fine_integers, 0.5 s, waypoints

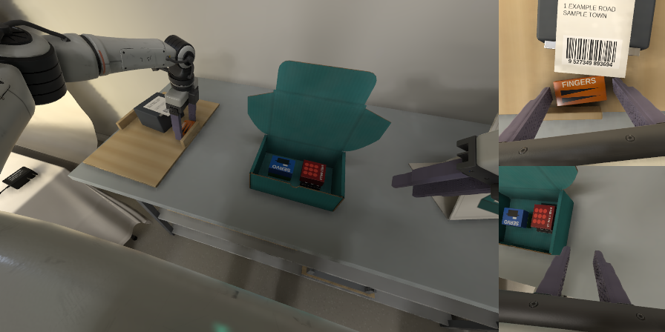R 429 -226 161, 31 30 -90, 2 -95 -31, 39. L 588 400 29, -1 21 -98, 100 6 0, 100. Base. Head 17 52. Camera 142 22 484, 59 18 -79, 29 -96 0
42901,-22567,16064,-27926,466,-4471,3857,58792,39982,2874,-20389,-21754,-2114,10018,0,0,0,2980,9079

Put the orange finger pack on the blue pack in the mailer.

42901,-22569,16079,-27924,464,-4475,3857,58833,39957,2827,-20376,-21788,-2149,7218,2,-3,2,2959,9075
